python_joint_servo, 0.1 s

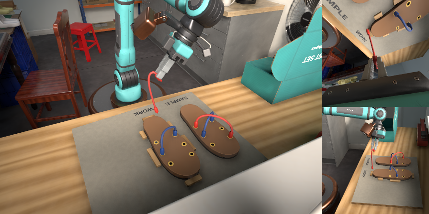R joints -16 7 92 -32 93 111, 695 55 217, -3 -56 -83, 100 -5 0, 12. Camera 1247 -94 533, -75 21 -62, 27 96 0
arm.servo_j([-0.275, 0.115, 1.611, -0.565, 1.615, 1.933])
arm.gripper.move(0.012)

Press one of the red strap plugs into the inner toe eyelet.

arm.servo_j([-0.318, 0.215, 1.545, -0.777, 1.768, 2.013])
arm.gripper.move(0.000)
